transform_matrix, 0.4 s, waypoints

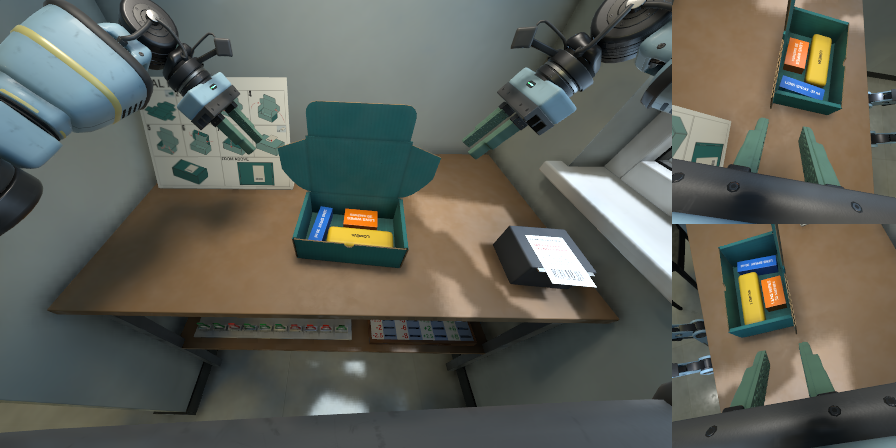R 587 -278 238, 8 54 -84, 99 -16 -1, 34. L 653 155 218, -10 -57 -81, -99 15 1, 35. Base. Head -2 49. Camera 207 -3 456, 66 -3 -75, -4 -100 0
right matrix: 0.142 0.987 0.080 0.587 0.826 -0.162 0.540 -0.278 0.546 -0.011 -0.838 0.238; gripper: 0.034
left matrix: -0.118 -0.988 -0.099 0.653 -0.804 0.154 -0.575 0.155 0.583 0.011 -0.812 0.218; gripper: 0.035
base: 0.000 0.000 0.000
head: -0.040 0.849

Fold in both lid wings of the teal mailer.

right matrix: 0.132 0.989 0.063 0.612 0.828 -0.145 0.541 -0.236 0.545 -0.020 -0.838 0.187
left matrix: -0.108 -0.989 -0.099 0.666 -0.808 0.146 -0.572 0.104 0.580 0.018 -0.815 0.167
head: -0.038 0.849
